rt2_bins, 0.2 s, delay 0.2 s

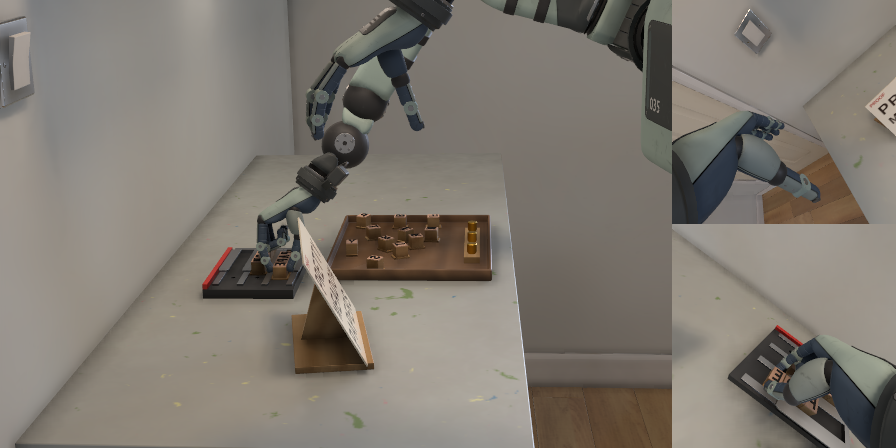R 603 -259 35, 6 32 -95, 98 -18 0, 10, tips 14 23 104, 13 53 106, 6 38 52, -8 36 47. L 521 213 328, 0 0 -100, -100 0 0, 81, tips 13 10 103, 18 -89 104, 3 -89 105, -11 -90 102. Base. Camera 642 1304 540, -8 -96 -28, -100 9 -4

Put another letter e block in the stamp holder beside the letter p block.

0 128 128 132 128 128 128 211 128 125 128 128 131 128 128 128 128 128 128 128 128 128 128 128 128 128 0 128 128 128 128 128 128 128 128 128 128 128 128 128 128 128
